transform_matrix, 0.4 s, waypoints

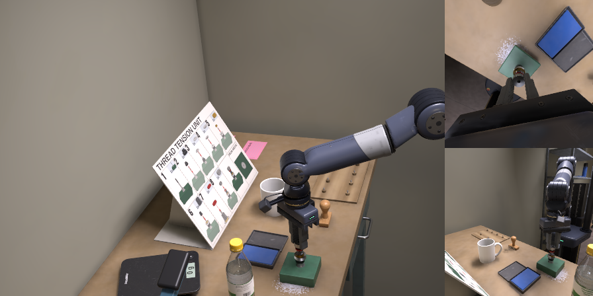R 538 256 113, -1 0 -100, 88 -47 -1, 24. Camera 19 1376 1103, 47 -73 -49, -87 -49 -10
matrix: 0.468 0.884 -0.009 0.538 0.884 -0.468 0.000 0.256 -0.004 -0.008 -1.000 0.113; gripper: 0.024

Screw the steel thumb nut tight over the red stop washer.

matrix: 0.982 0.189 -0.007 0.539 0.189 -0.982 0.006 0.256 -0.006 -0.007 -1.000 0.112; gripper: 0.016
